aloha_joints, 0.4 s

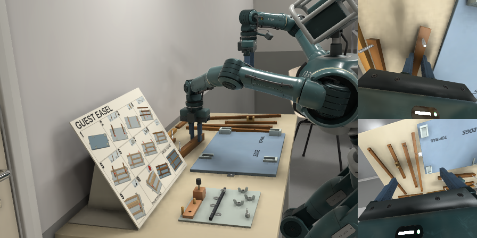R joints 149 50 -117 111 -50 98 -125, 351 -225 1055, 0 0 -100, 0 100 0, 110. L joints 105 -8 -125 54 -55 72 -46, 544 -40 807, 0 0 -100, -99 11 0, 20. Torso joints 256. Base. Camera 111 1533 1323, 29 -92 -26, -96 -29 -6
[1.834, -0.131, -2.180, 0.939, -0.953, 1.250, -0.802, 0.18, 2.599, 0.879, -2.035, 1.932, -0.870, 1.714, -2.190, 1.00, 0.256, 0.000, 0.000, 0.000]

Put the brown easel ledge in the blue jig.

[1.913, -0.076, -2.145, 1.041, -0.949, 1.274, -0.822, 0.00, 2.600, 0.879, -2.034, 1.933, -0.869, 1.714, -2.189, 1.00, 0.256, 0.000, 0.000, 0.000]
